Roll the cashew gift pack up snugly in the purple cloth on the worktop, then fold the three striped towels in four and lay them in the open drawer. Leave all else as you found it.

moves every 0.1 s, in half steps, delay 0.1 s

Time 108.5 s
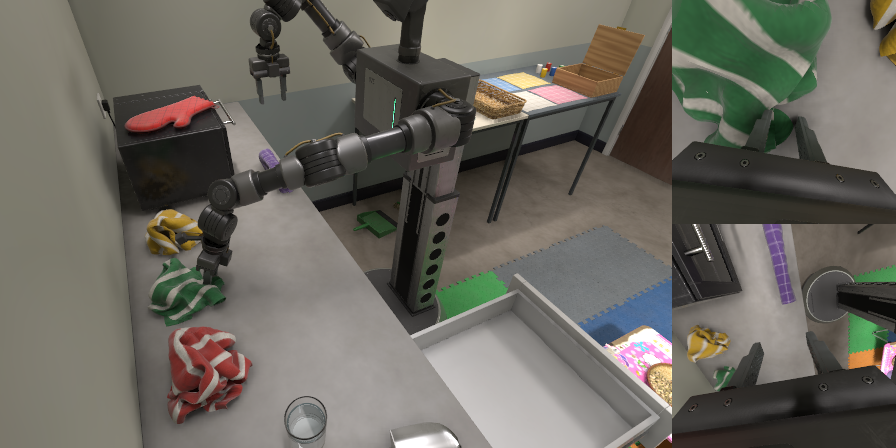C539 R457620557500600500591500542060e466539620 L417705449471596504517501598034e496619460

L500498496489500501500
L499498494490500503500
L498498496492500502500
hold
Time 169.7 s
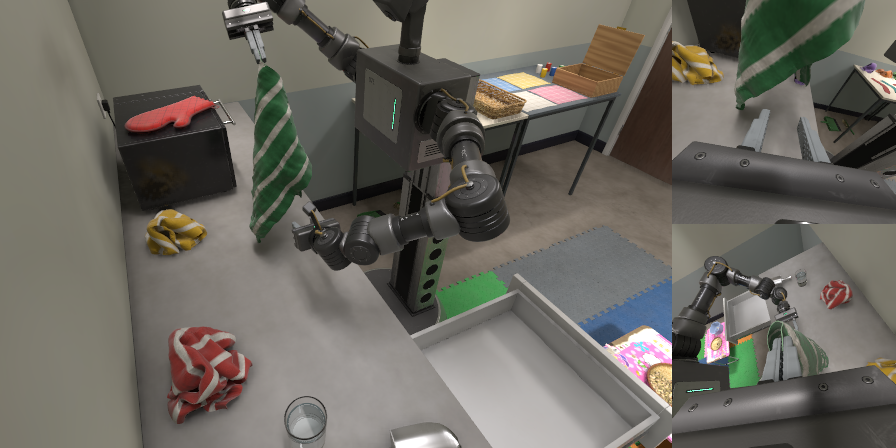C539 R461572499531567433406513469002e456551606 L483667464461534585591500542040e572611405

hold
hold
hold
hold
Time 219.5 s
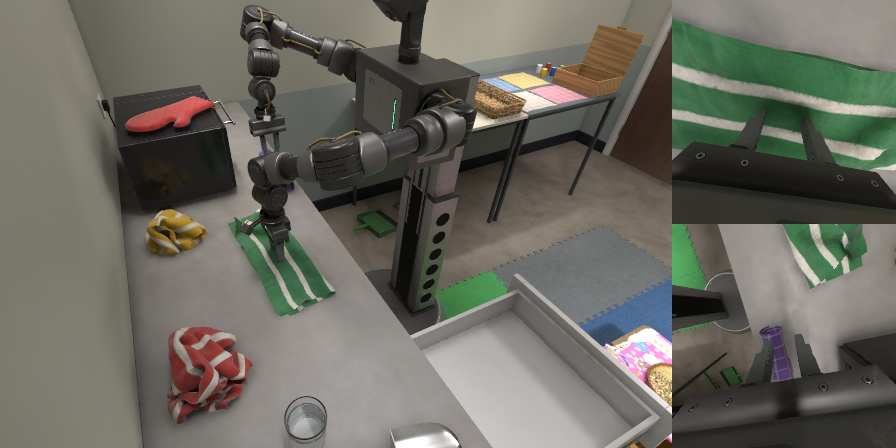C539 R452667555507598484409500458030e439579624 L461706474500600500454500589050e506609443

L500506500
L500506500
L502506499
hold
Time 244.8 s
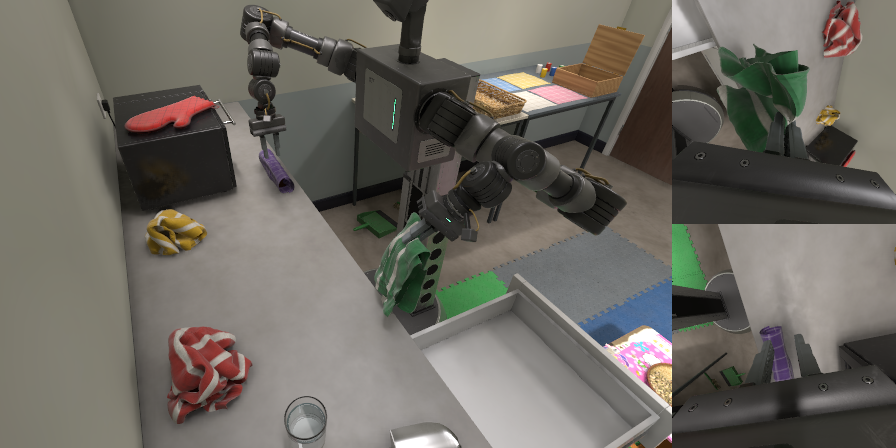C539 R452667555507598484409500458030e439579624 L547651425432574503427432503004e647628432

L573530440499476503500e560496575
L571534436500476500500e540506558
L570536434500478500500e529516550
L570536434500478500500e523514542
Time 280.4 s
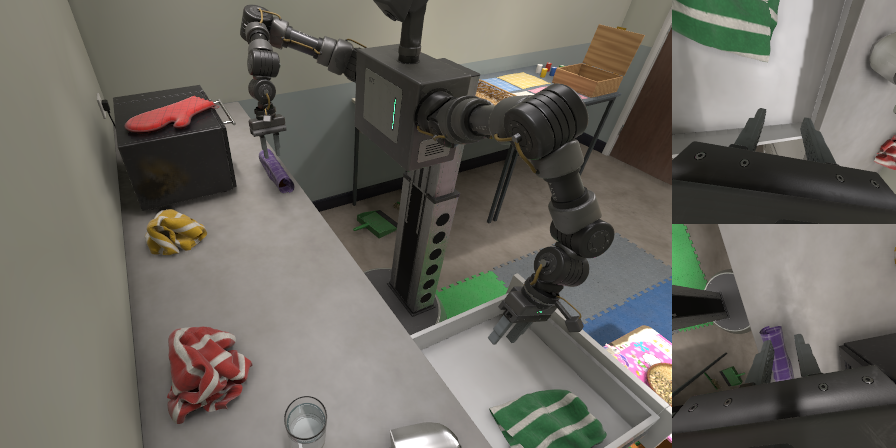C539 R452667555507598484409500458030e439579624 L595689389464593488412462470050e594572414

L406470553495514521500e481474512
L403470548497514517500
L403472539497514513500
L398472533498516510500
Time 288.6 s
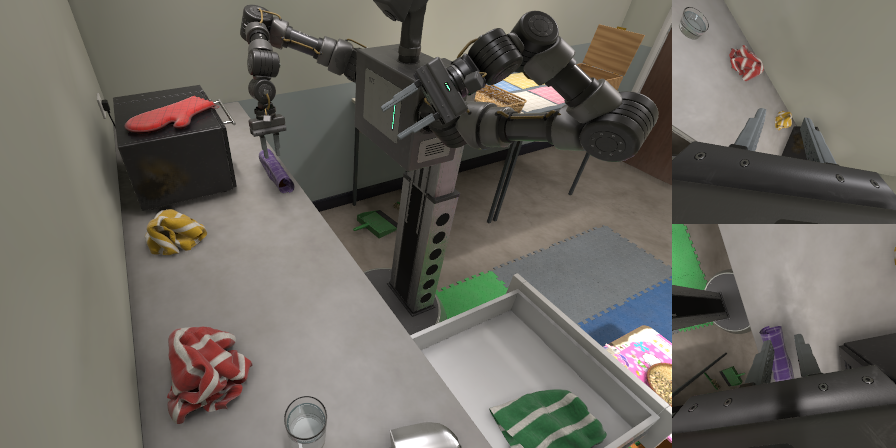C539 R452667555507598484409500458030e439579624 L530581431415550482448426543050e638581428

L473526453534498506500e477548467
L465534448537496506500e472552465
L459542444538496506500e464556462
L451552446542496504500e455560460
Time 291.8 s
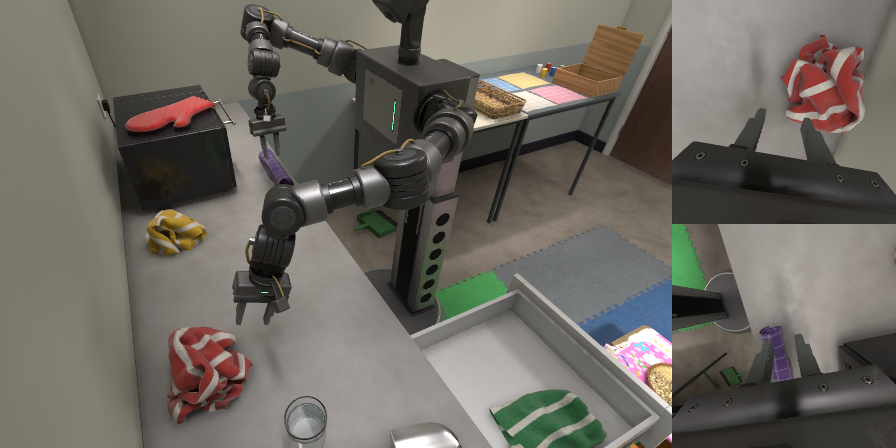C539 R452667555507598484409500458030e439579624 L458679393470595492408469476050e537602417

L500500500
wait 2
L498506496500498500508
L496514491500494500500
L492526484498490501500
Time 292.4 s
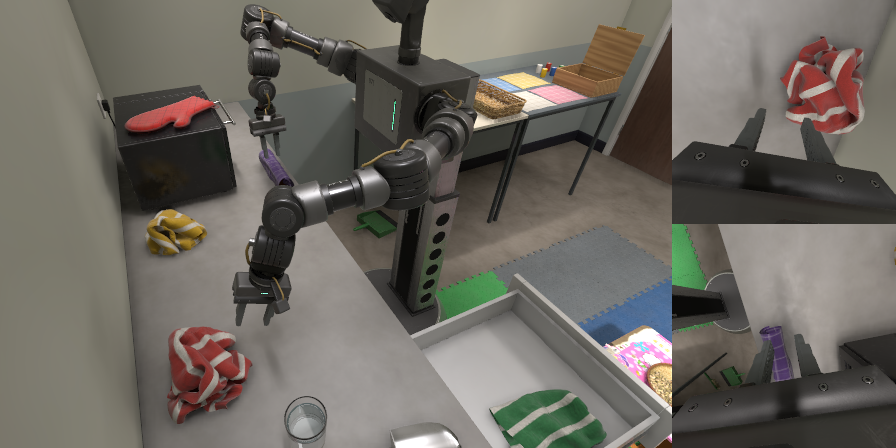C539 R452667555507598484409500458030e439579624 L458680392470595492408469475050e537602417

L491534478498488501500
L489542472498486501500
L487548469498482501500
L486554471498484501500
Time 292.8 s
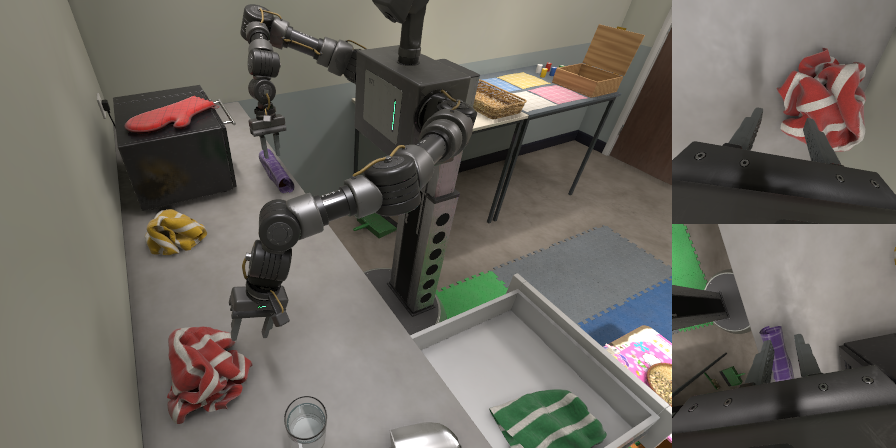C539 R452667555507598484409500458030e439579624 L456687387470595489411468467058e533607419

L486556476499488503500
L488552484
L491544491
L494534496500498500500
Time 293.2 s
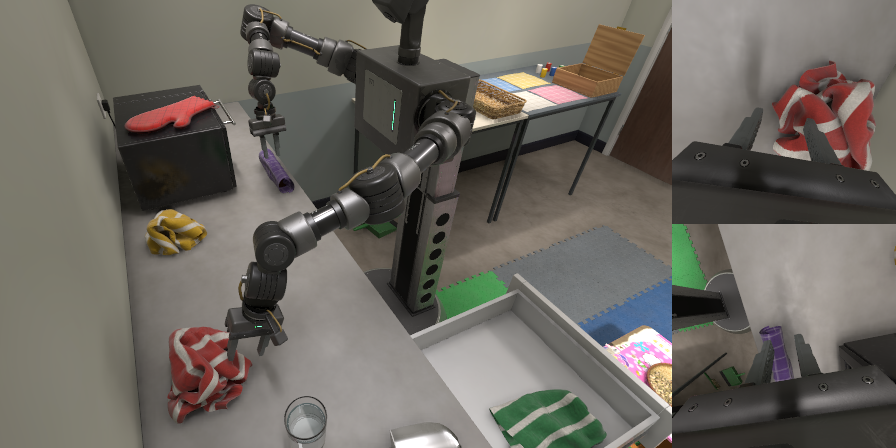C539 R452667555507598484409500458030e439579624 L454698383470595486414468461058e526615423

L495524498
hold
L499504498
hold
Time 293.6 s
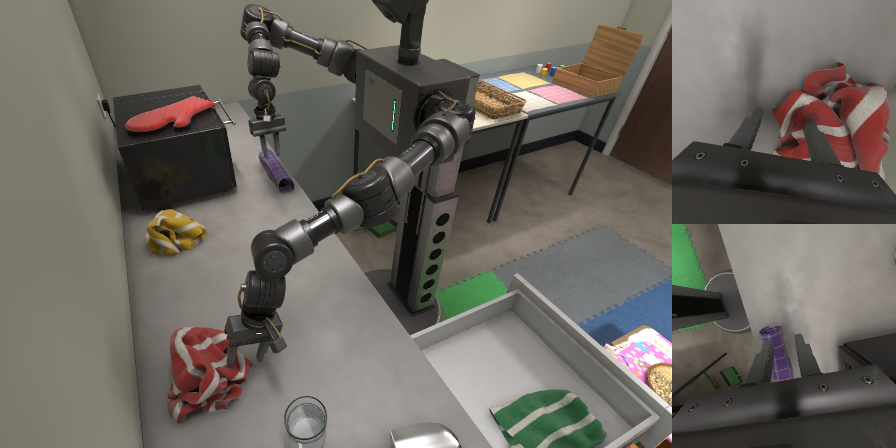C539 R452667555507598484409500458030e439579624 L453702382471595486414468460058e523619426

hold
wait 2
L500500500500500500460
L500500500500500500460
L500502500500500500460
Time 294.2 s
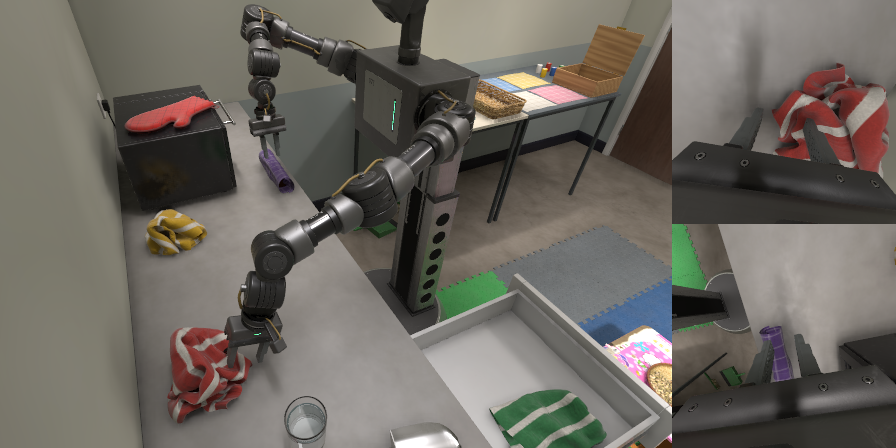C539 R452667555507598484409500458030e439579624 L453703382471595486414468460050e523619426

L500500500500500500460
L501500502500500500472
hold
hold
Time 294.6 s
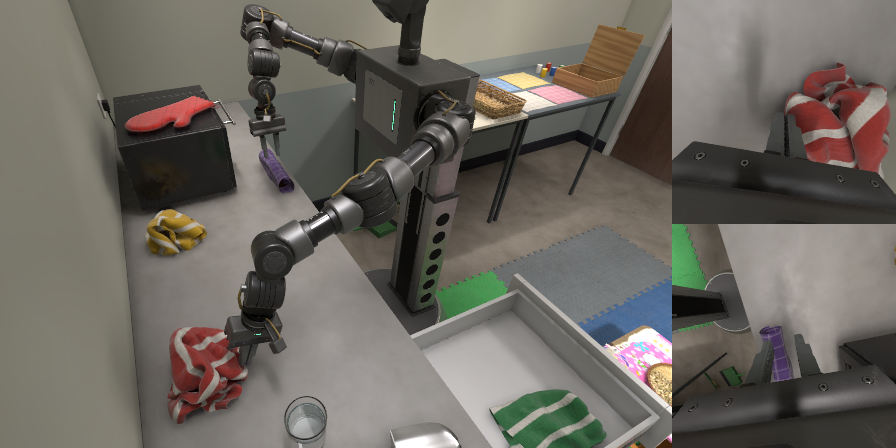C539 R452667555507598484409500458030e439579624 L453703382471595486414468460003e523620426

L500500500
hold
L500504500
L500508500
L500510500
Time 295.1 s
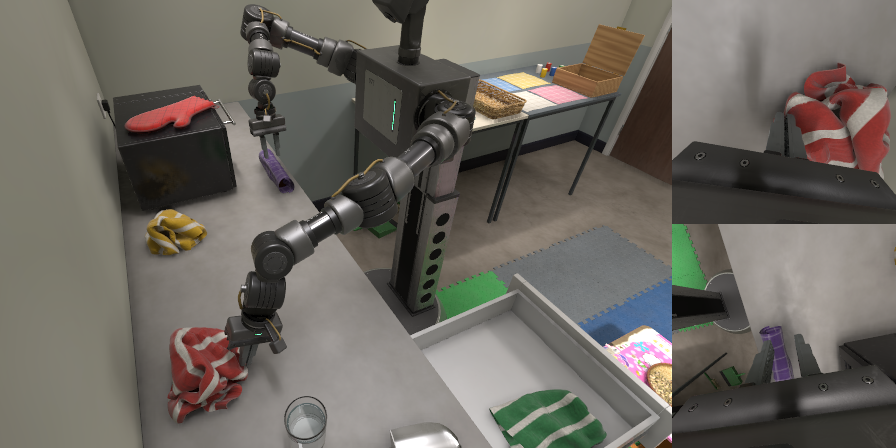C539 R452667555507598484409500458030e439579624 L453703382471595486414468460003e523620426

L500508500
L500508500
hold
hold
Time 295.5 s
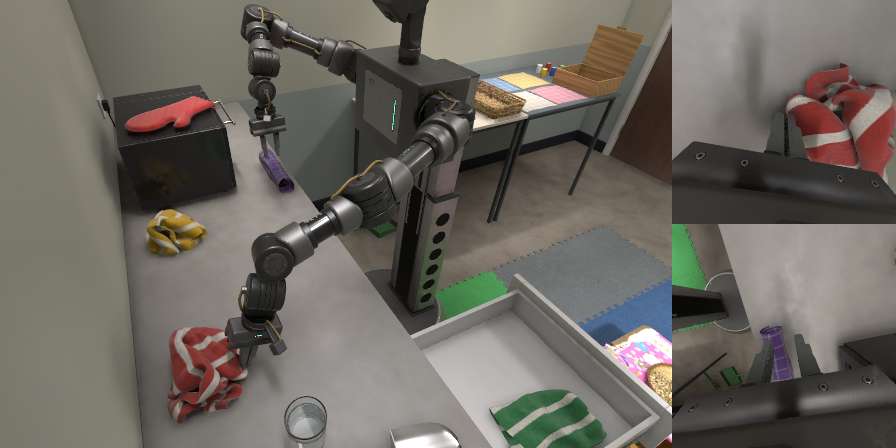C539 R452667555507598484409500458030e439579624 L453704382470595486414467460003e522621426

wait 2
L504492503
L505478506
L507458510
L507442514e530450479
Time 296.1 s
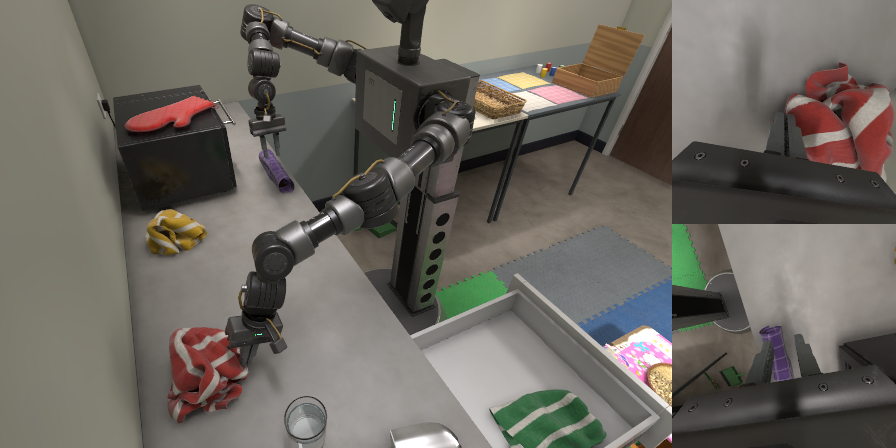C539 R452667555507598484409500458030e439579624 L453703383471595486414467460003e524619425

L509426518
L512416523
L512410530
L513412531504502498500
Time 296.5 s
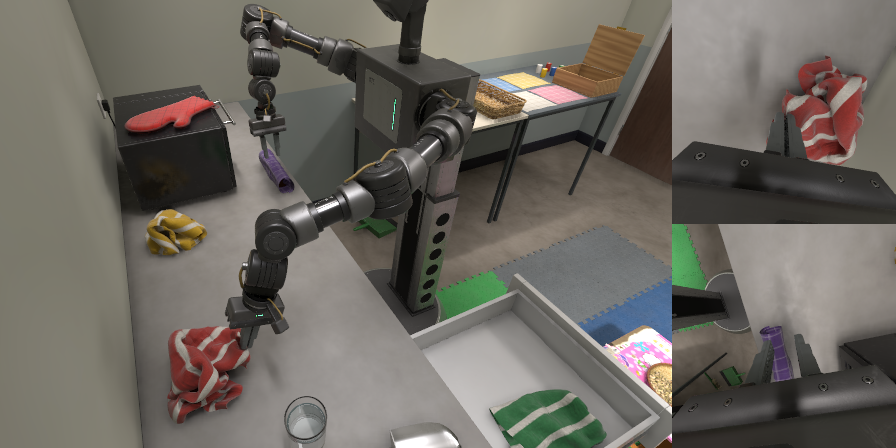C539 R452667555507598484409500458030e439579624 L455689386470594486414467460003e530609420

L511416539505502497500
L510420548510500497500
L511422555510500497500
L512422556510500497500e517442503
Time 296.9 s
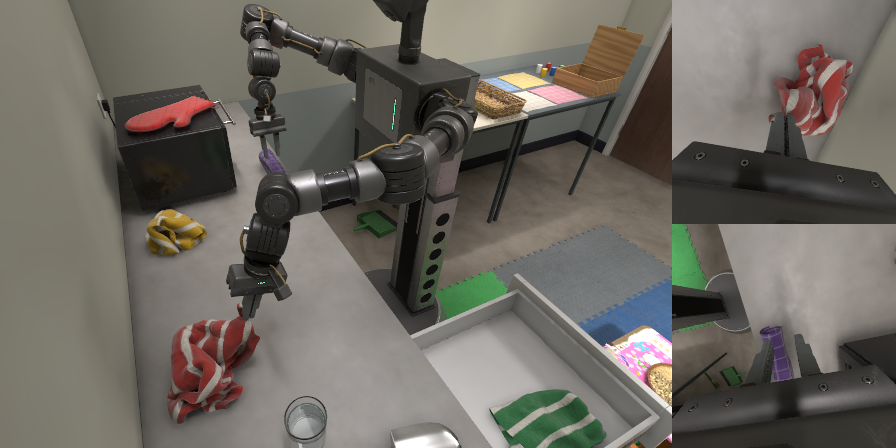C539 R452667555507598484409500458030e439579624 L457672394471595489414469460003e535598418

L510424556510502497500e509438509
L510422557512502496500e509434513
L510422557513500498500e510432515
L510422557513500498500e511434517
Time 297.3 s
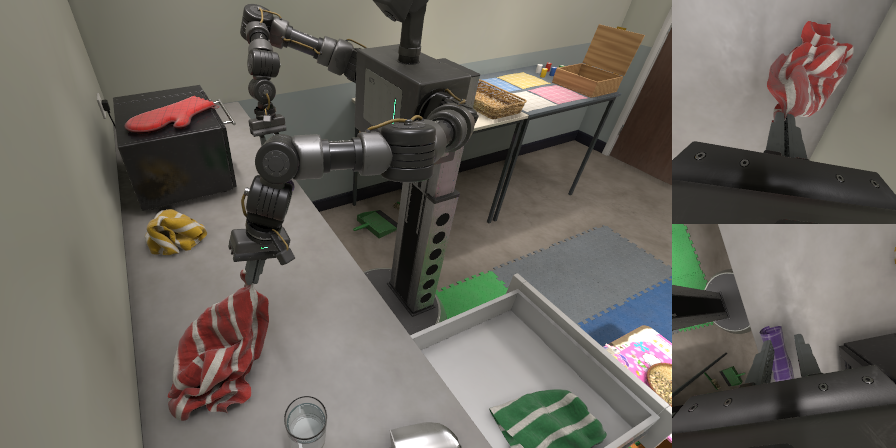C539 R452667555507598484409500458030e439579624 L459657405473596496413474458003e538587419

L512424556512500496500e511436522
L511424555510502497500e509438522
L510422557510502497500e511438526
L510422557512500496500e509442527
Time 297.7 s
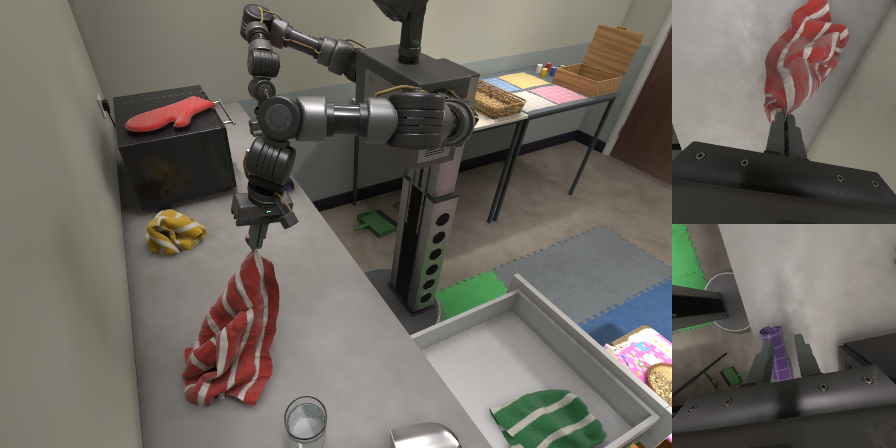C539 R452667555507598484409500458030e439579624 L461641416474597503413478457003e541574423

L511424559512500496500e507448528
L510426562513502498500e510446529
L510432566513502498500e511452528
L510434571514502497500e511454528
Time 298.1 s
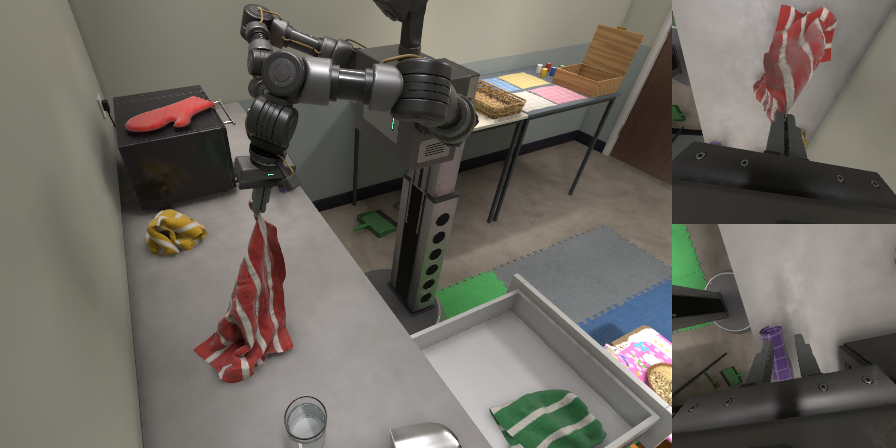C539 R452667555507598484409500458030e439579624 L463626428476596510412483455003e543563428

L510438575514502497500e511458528
L509438576517504498500
L509438578517504498500
L509440576517504498500e509470522
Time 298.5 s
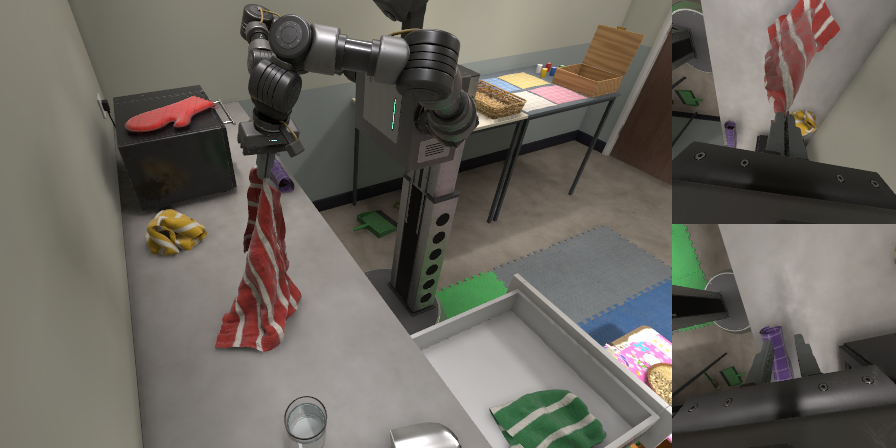C539 R452667555507598484409500458030e439579624 L465613442477595520411488455003e545554433

L510440575515502499500e511466526
L511438577515502499500e507470523
L511438577517504498500e503476521
L510440575516504497500
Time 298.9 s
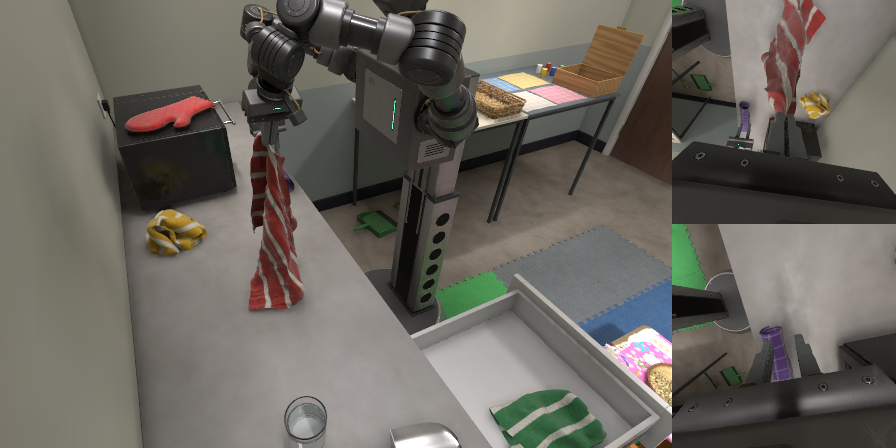C539 R452667555507598484409500458030e439579624 L467601458478593530410493456003e547548438

L508448565514502497500
L505456555511502499500
L505466542509502500500
L503474530506502499500e509486513
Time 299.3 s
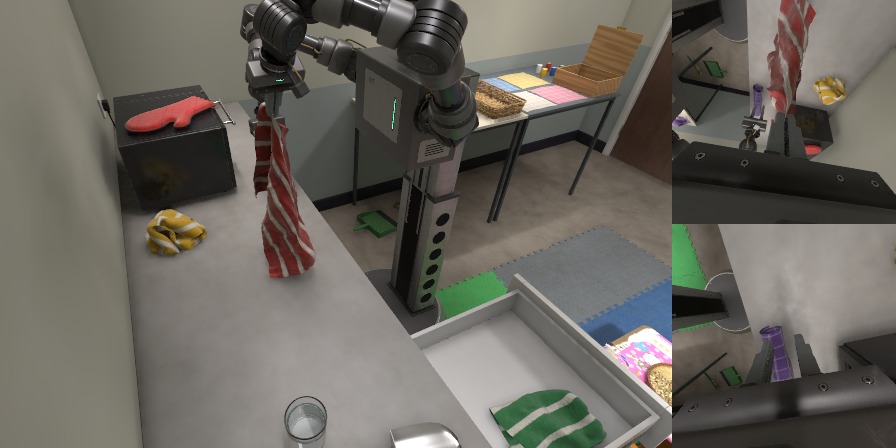C539 R452667555507598484409500458030e439579624 L469591471480590539410499457003e547545441

L503486516
hold
hold
hold
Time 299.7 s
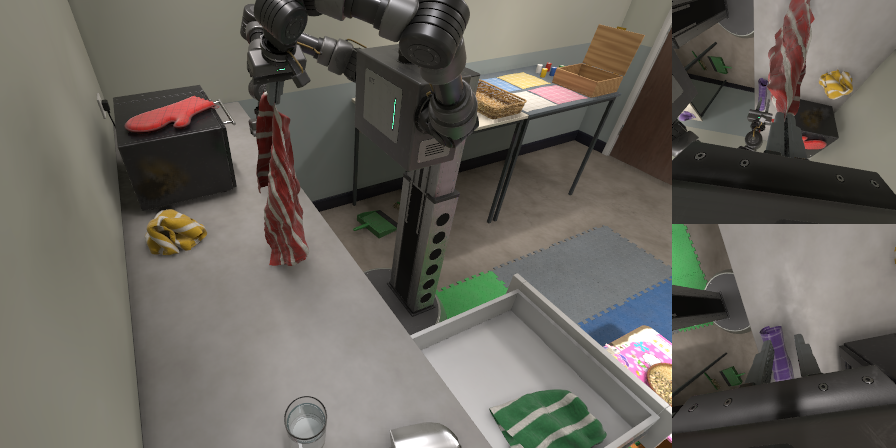C539 R452667555507598484409500458030e439579624 L470587475481589542409500458003e548543443

hold
L500500500
hold
hold
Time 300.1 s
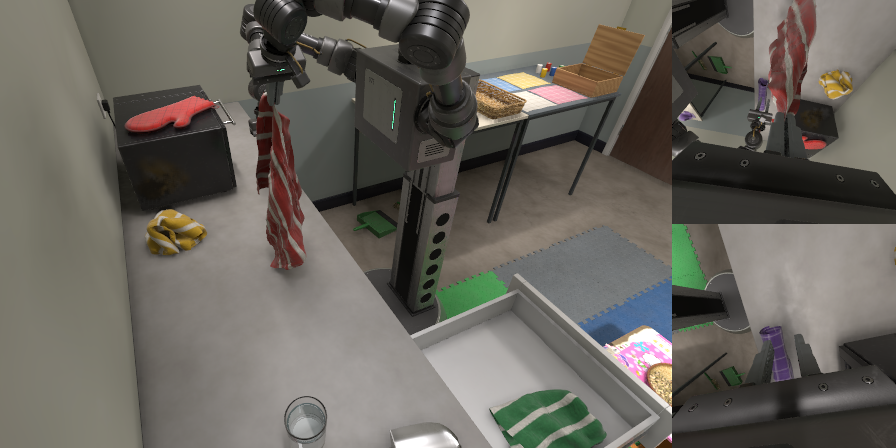C539 R452667555507598484409500458030e439579624 L469587475481589542409500458003e548543443

hold
hold
hold
hold
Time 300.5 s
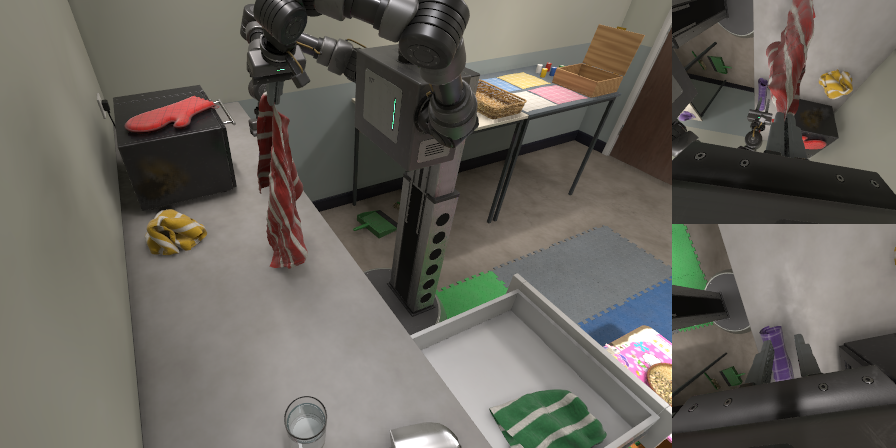C539 R452667555507598484409500458030e439579624 L469587475481589542409500458003e548543443

hold
hold
hold
hold
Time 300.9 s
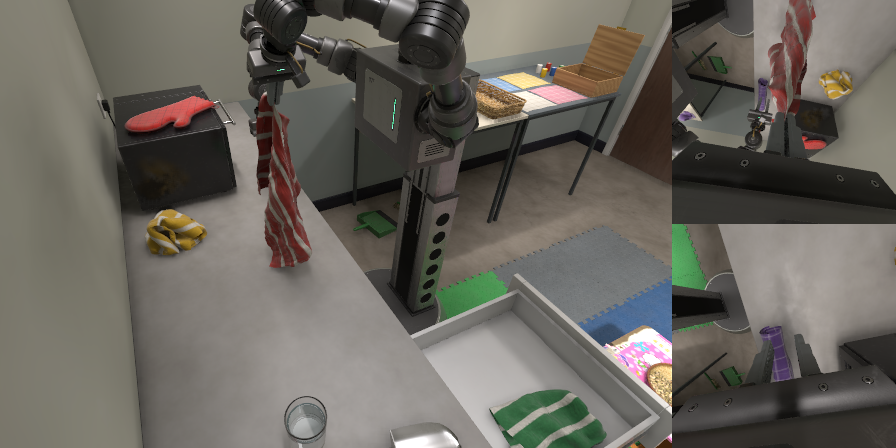C539 R452667555507598484409500458030e439579624 L469587475481589542409500458003e548543443

hold
hold
hold
hold
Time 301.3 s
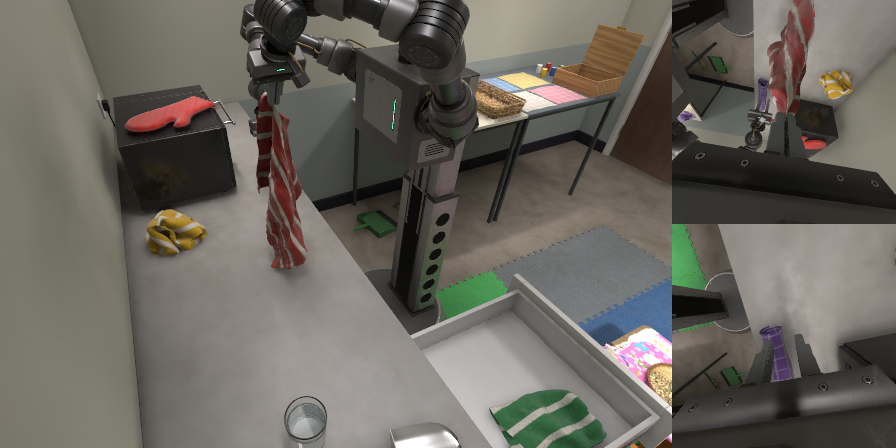C539 R452667555507598484409500458030e439579624 L469587475481589542409500458003e548543443

hold
hold
hold
hold
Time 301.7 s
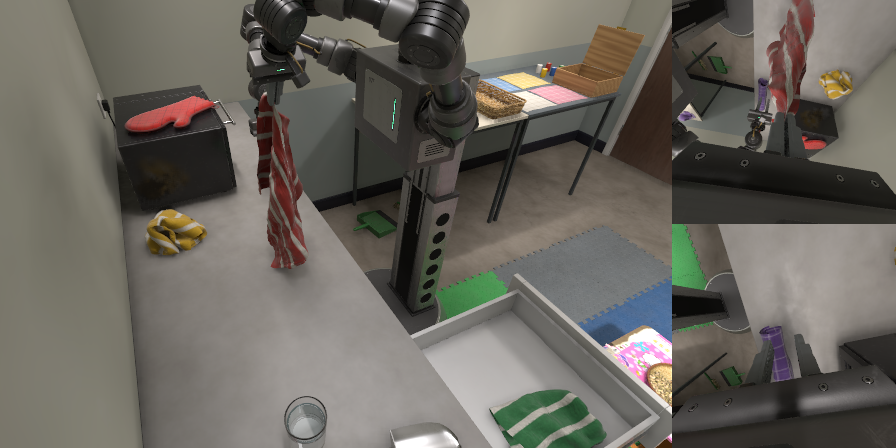C539 R452667555507598484409500458030e439579624 L469587475481589542409500458003e548543443

hold
hold
hold
hold
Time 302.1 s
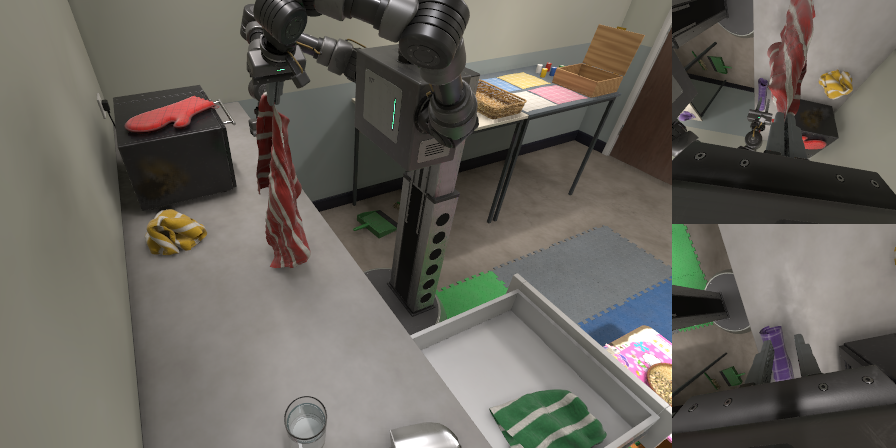C539 R452667555507598484409500458030e439579624 L469587475481589542409500458003e548543443

hold
hold
hold
hold
hold
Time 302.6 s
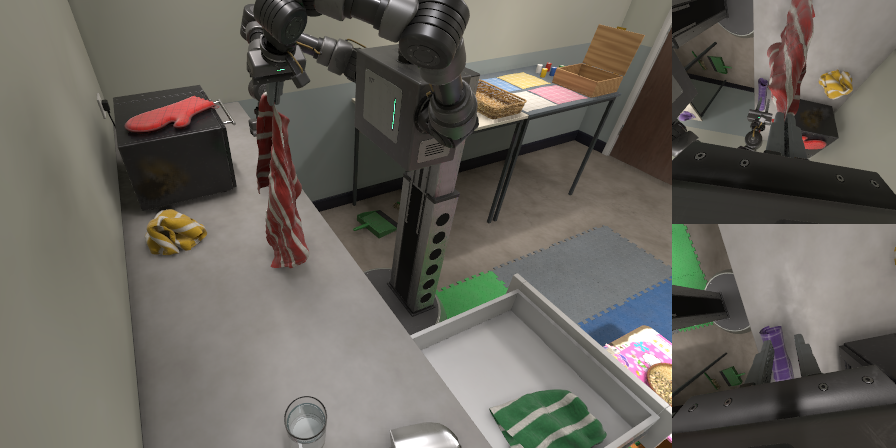C539 R452667555507598484409500458030e439579624 L469587475481589542409500458003e548543443

hold
hold
hold
hold
R501500497498494501506 L500494500503500501500
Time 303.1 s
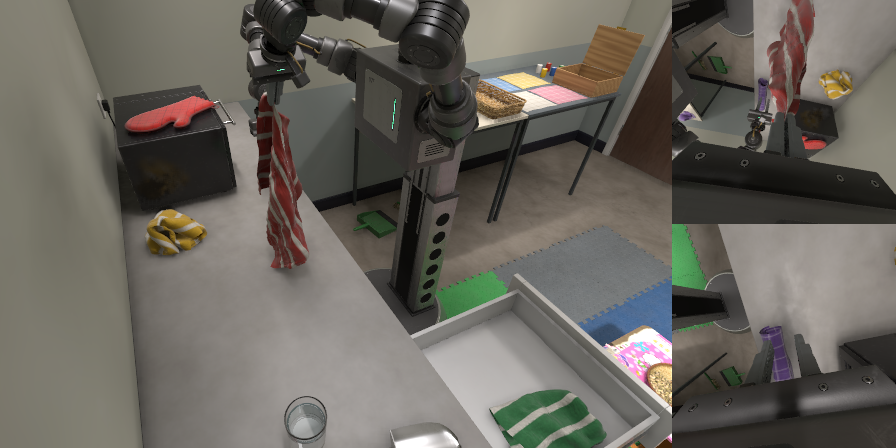C539 R452667555507598484409500458030e439579624 L469587475481589542409500458003e548543443

R501500497496490502500 L500490500
R502498495496482504500 L500484500503500501500
R503498492494476505500 L501478502503500501500
R504498489492470506500 L501472502503500501500
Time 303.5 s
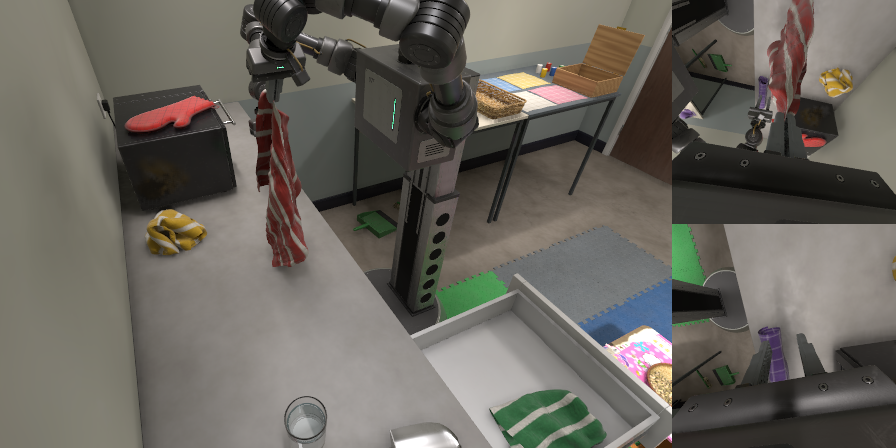C539 R452667554507598483413497450036e439579624 L469585475480588543409500458003e548543444

R503498487491466509500 L501468502504500503500
R503498487491462509500 L501466502505500502500
R503498487491462509500 L500466500505500502500
R503498487491462509500 L500470500
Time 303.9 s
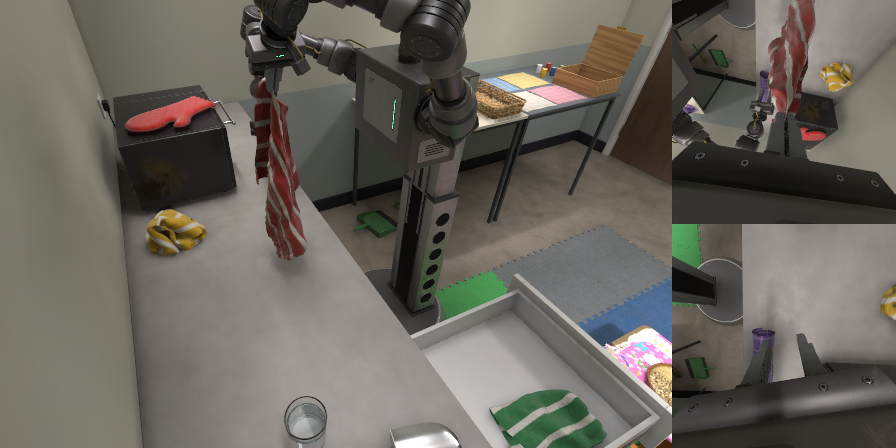C539 R452666551506597478428489431036e439580624 L469579475479586546409500458003e549540446

R505498487488462508500e501500506 L500474500503500501500
R505498487488460508500 L501480502503500501500
R503496487489462510500 L501486502
R505496487489462510500 L502494499
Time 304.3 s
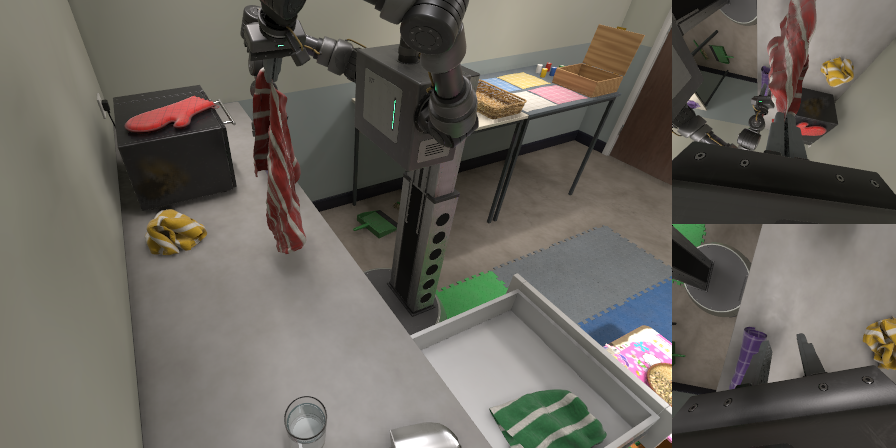C539 R453666549507596473450480416036e438580625 L469574475478585547409500458003e549538450

R505498487491462509500
R505498487491462509500
R502498486491462509500
R503498487488462508500
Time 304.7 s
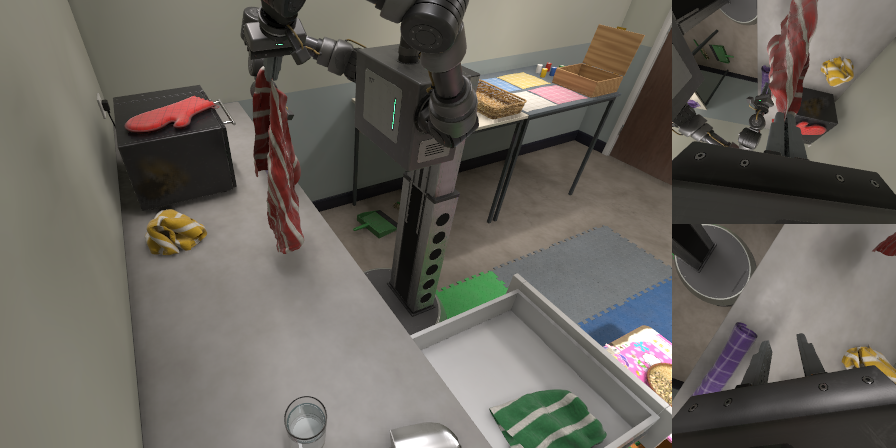C539 R454666546509595469475472407036e438581626 L469574475478585548409500458003e549537450

R505496488488462508500
R505496488488462508500e503498501
R505498487491462509500e501498497
R505498487491462509500
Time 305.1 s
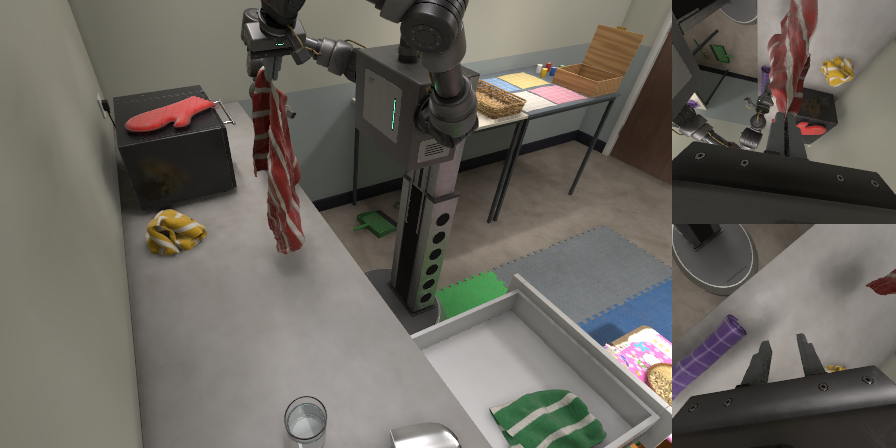C539 R455665544512593465499465406036e438582627 L469574475478585548409500458003e549538450

R505496487491462509500
R505496488489462510500
R505498488489462510500
R506502486486464512500
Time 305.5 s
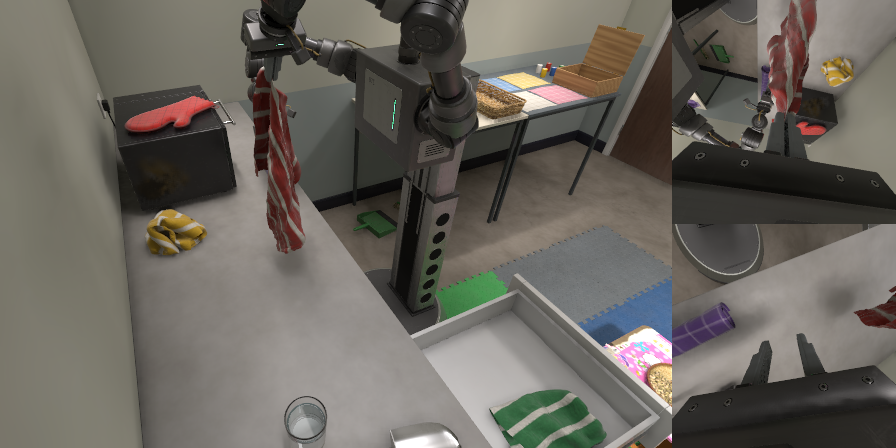C539 R456665541516591462529459414036e438583627 L469574475478585548409500458003e549538450

R508504480482468513500
R511504477478470515500
R513504476477470516500
R512506474477470516500
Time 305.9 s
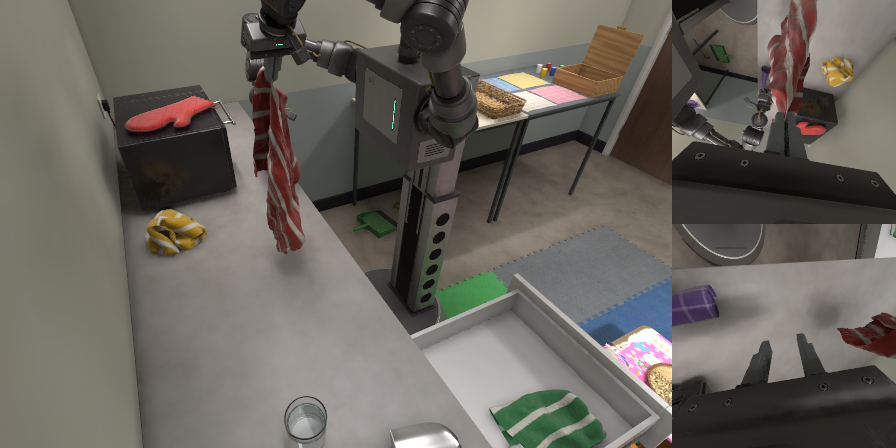C539 R457665537517588455552453428036e437586627 L469574475478585548409500458003e549538450

R510506475477472516500e495518509
R511506477477472516500e495522509
R513504476477472516500
R513504476477470516500
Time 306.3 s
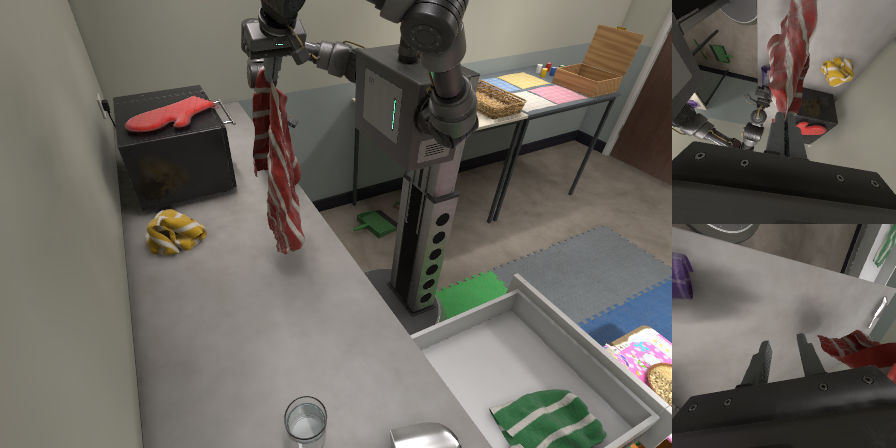C539 R460666532517581445570450449036e436590629 L469574475478585548409500458003e549538450

R513504476477470516500
R513506476477470516500
R513504476477472516500
R514504478477472516500 L500498500
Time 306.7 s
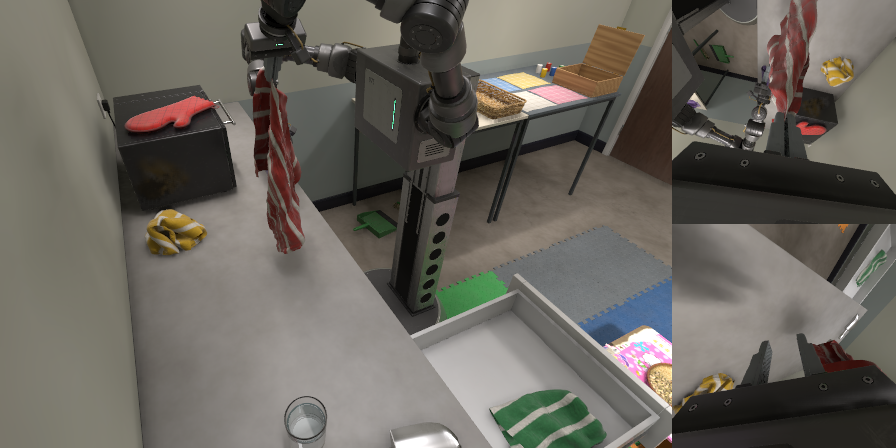C539 R462668527521574436584453473036e435597630 L469574475478585548409500458003e549538450

R514504478477472516500
R514506478477472516500
R514506478477470516500
R514504478476470514500e498530496
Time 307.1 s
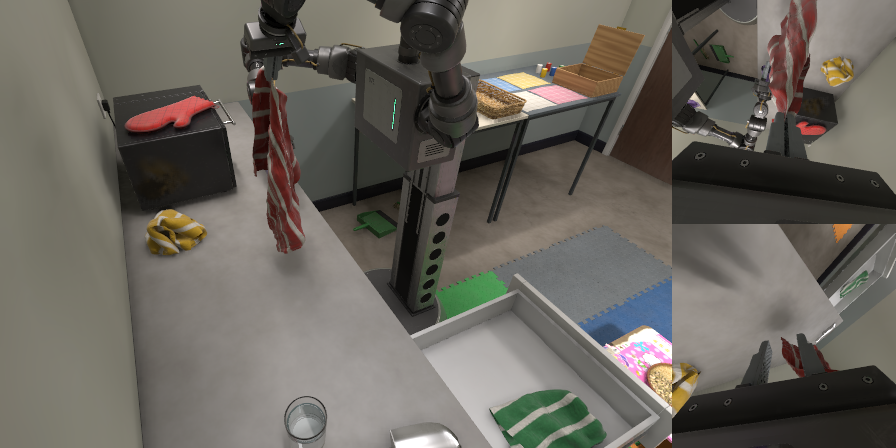C539 R465669522526566430592460497036e434604630 L469573475478585548409500458003e549537450

R515504477474472515500e499528494
R518508473472474516500
R519510466470478515500
R520510459466484512500
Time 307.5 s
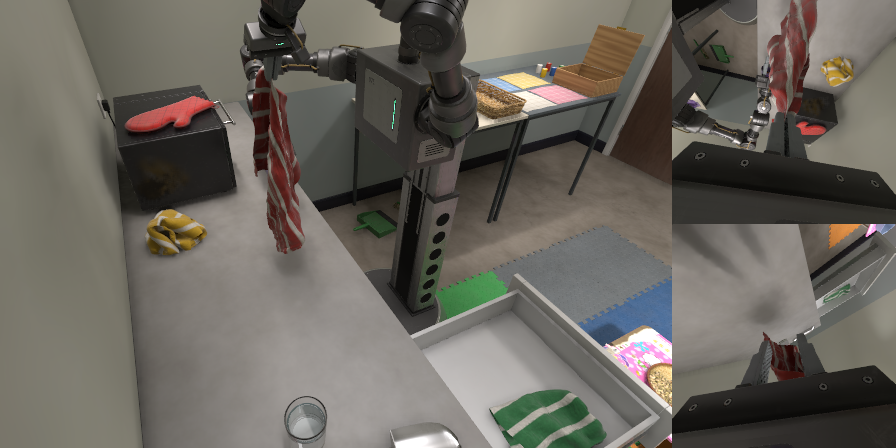C539 R468670517534556424594472521036e434610629 L469573475478585548409500458003e549537450

R522512454463488511500
R522514454463488511500
R522514454463488511500
R520512459467490510500
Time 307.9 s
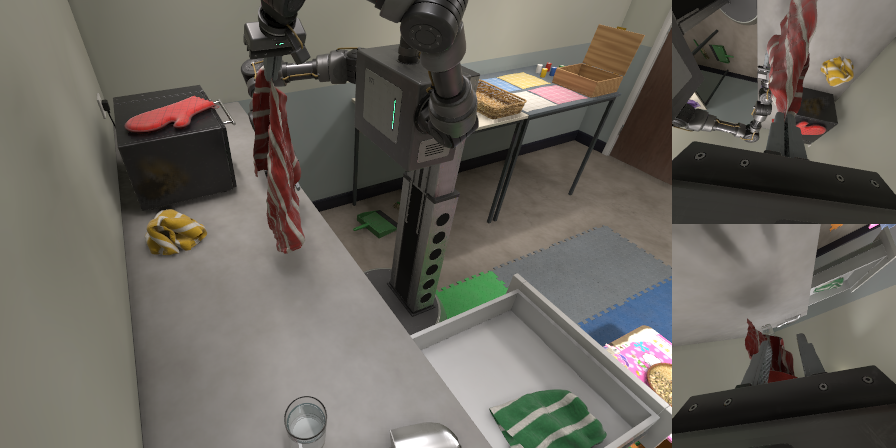C539 R472672508538540416593487535036e434623626 L469573475478585548409500458003e549537450

R517510467470492508500
R513506476478494506500
R510504484484496503500
R505502491
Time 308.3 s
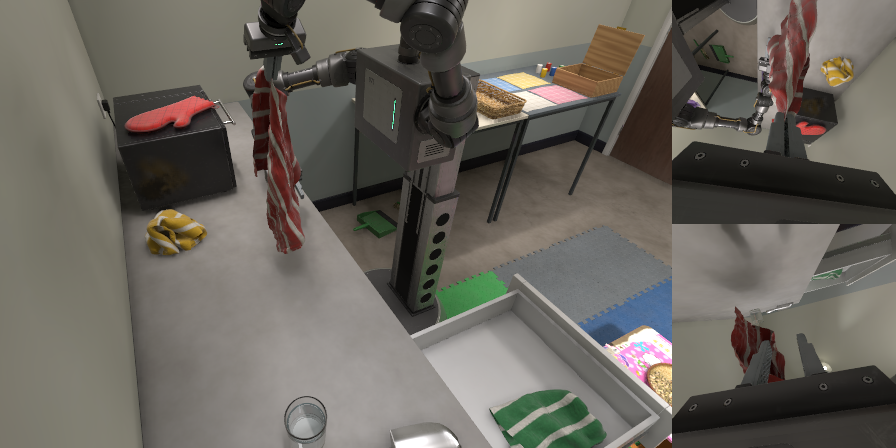C539 R475674502541526412591499542036e436634622 L469573475478585548409500458003e549537450

hold
hold
hold
R500496496498504501494
R501492493496508502500
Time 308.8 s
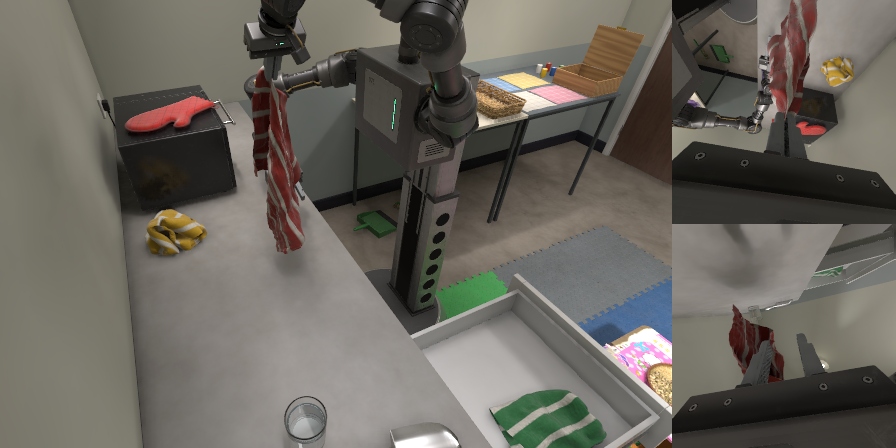C539 R475674501541524412591500542036e436636621 L469573475478585548409500458003e549537450

R503486487493514504500
R505480482491520504500
R506476475489526505500e507524488
R504472471487530506500e509530482
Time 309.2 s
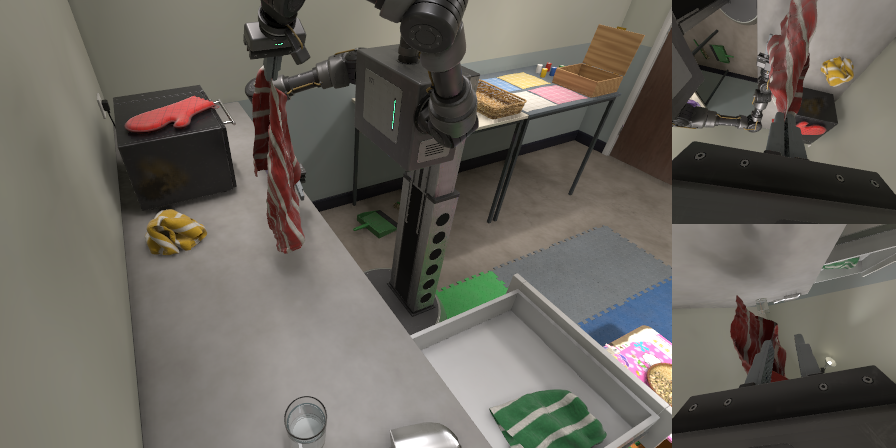C539 R476672499532521408594503534030e437638621 L469573475478585548409500458003e549537450

R504472471486532507500e514540478
R504472471486532507500
R504478467489526505500
R504484462493518504500
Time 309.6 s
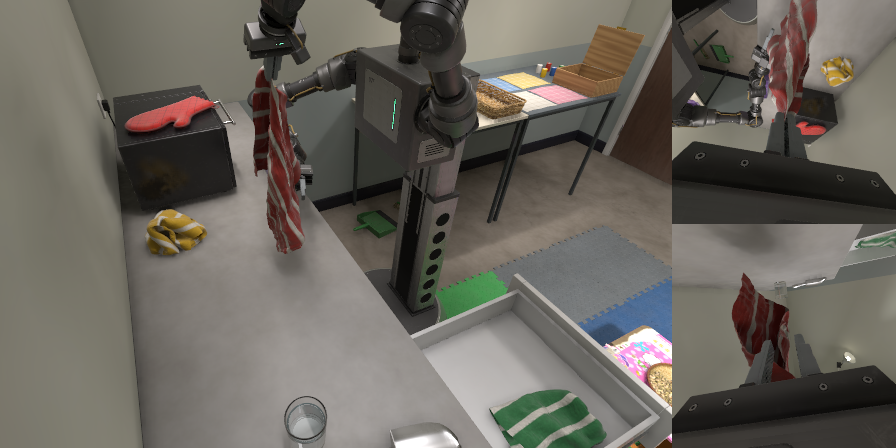C539 R477666492509513401599511511030e439645616 L469573475478585548409500458003e549537450

R501492457
R501498457
R501498462
R502500468
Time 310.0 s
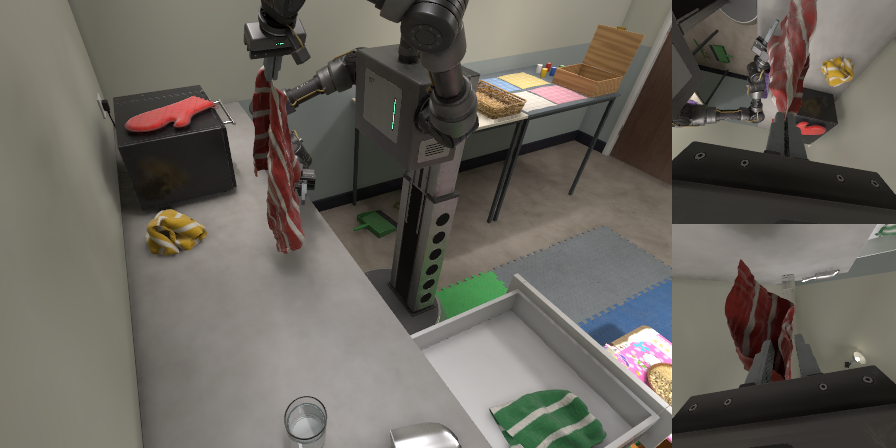C539 R477665484504510401599512505030e441650608 L469573475478585548409500458003e549537450

R502498477
R501498484
R500498491
hold
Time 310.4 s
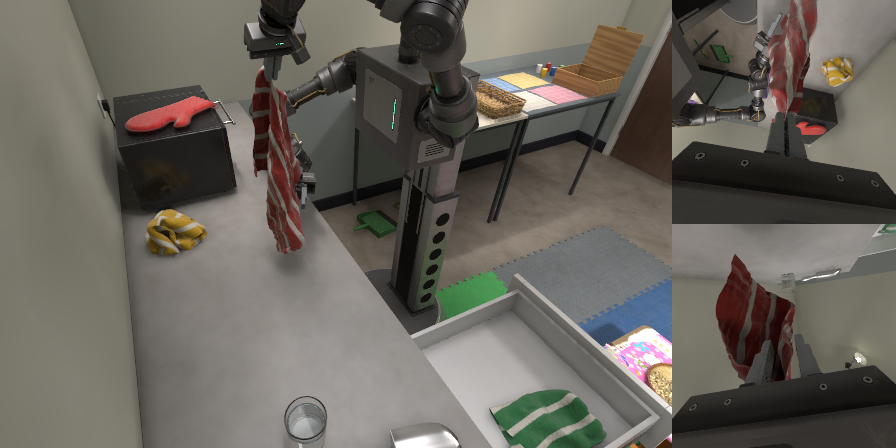C539 R477664479504510401599512505030e442650603 L469573475478585548409500458003e549537450

hold
hold
R500500500500500500470
hold
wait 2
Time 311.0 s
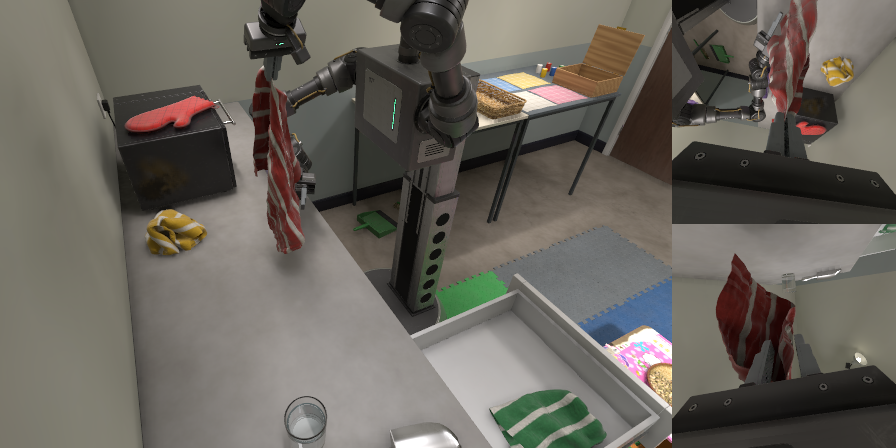C539 R477664479504510401599512505023e442650603 L469573475478585548409500458003e549537450

hold
hold
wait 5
R504498507503498496500 L503502496
R504494513505494493500 L503504492
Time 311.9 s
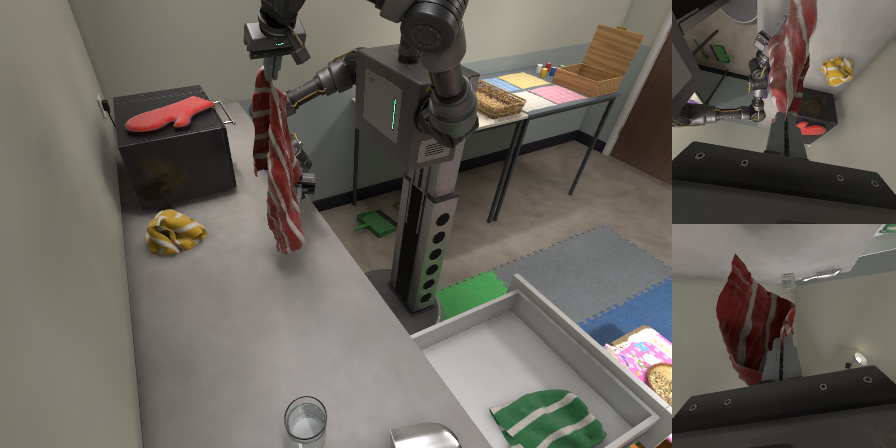C539 R477664479504510401599512505002e442650603 L469573475478585548409500458003e549537450

R506490522508488489500 L505508484
R508486530509484487500 L505510479
R511482537513480480500 L506512472
R512478543515478477500 L509514469
